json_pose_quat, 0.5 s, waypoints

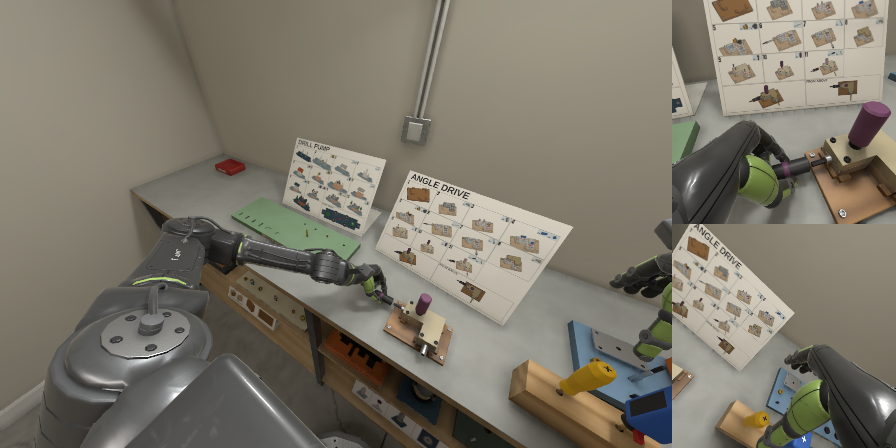R 457 -191 314, 0 0 -100, 100 0 0, 96, tips 15 -12 123, 21 106 124, 4 106 125, -13 107 122, -28 104 102. L 464 153 30, 2 -56 -83, -100 -5 1, 8, tips 15 -30 124, 15 -61 125, 6 -45 63, -10 -42 56, -22 -42 51. Base. Head 36 40. Camera 93 50 606, 62 45 -64, 58 -81 0
{"right": {"position": [0.457, -0.191, 0.314], "rotation": [0.001, -0.707, -0.707, 0.001], "gripper": 0.096, "thumb": [0.015, -0.012, 0.123], "index": [0.021, 0.106, 0.124], "middle": [0.004, 0.106, 0.125], "ring": [-0.013, 0.107, 0.122], "little": [-0.028, 0.104, 0.102]}, "left": {"position": [0.464, 0.153, 0.030], "rotation": [0.204, 0.693, -0.658, 0.211], "gripper": 0.008, "thumb": [0.015, -0.030, 0.124], "index": [0.015, -0.061, 0.125], "middle": [0.006, -0.045, 0.063], "ring": [-0.010, -0.042, 0.056], "little": [-0.022, -0.042, 0.051]}, "base": [0.000, 0.000, 0.000], "head": [0.620, 0.697]}

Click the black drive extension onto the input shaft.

{"left": {"position": [0.461, 0.144, 0.031], "rotation": [0.195, 0.702, -0.653, 0.208], "gripper": 0.000, "thumb": [0.018, -0.048, 0.118], "index": [0.018, -0.043, 0.118], "ring": [-0.010, -0.043, 0.056], "little": [-0.021, -0.041, 0.052]}, "head": [0.622, 0.697]}
